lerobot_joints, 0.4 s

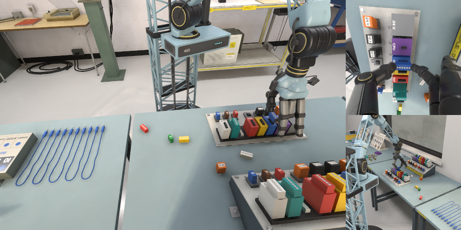R joints -25 37 -24 110 23 37 6, 682 58 115, 1 -1 -100, 94 -35 1, 35, tips 0 -30 175, 30 106 172, 0 28 177, -30 96 176. Torso joints 517. Camera 964 -509 585, -67 30 -68, 44 90 -3
{"j1.pos": -24.5, "j2.pos": 37.1, "j3.pos": -24.3, "j4.pos": 110.0, "j5.pos": 23.5, "j6.pos": 37.1, "j7.pos": 6.2, "grip.pos": 23, "thumb_x.pos": 0.0, "thumb_y.pos": -29.8, "thumb_z.pos": 175.2, "index_x.pos": 30.3, "index_y.pos": 106.0, "index_z.pos": 171.6, "middle_x.pos": 0.0, "middle_y.pos": 28.3, "middle_z.pos": 177.5, "ring_x.pos": -30.3, "ring_y.pos": 95.8, "ring_z.pos": 175.6, "t1.pos": 517.2}

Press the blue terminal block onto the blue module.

{"j1.pos": -23.9, "j2.pos": 37.6, "j3.pos": -23.4, "j4.pos": 110.8, "j5.pos": 24.3, "j6.pos": 35.0, "j7.pos": 5.4, "grip.pos": 13, "thumb_x.pos": 0.0, "thumb_y.pos": -2.5, "thumb_z.pos": 164.6, "index_x.pos": 30.3, "index_y.pos": 108.3, "index_z.pos": 170.0, "middle_x.pos": 0.0, "middle_y.pos": -13.6, "middle_z.pos": 157.9, "ring_x.pos": -30.3, "ring_y.pos": 95.4, "ring_z.pos": 175.8, "t1.pos": 517.2}
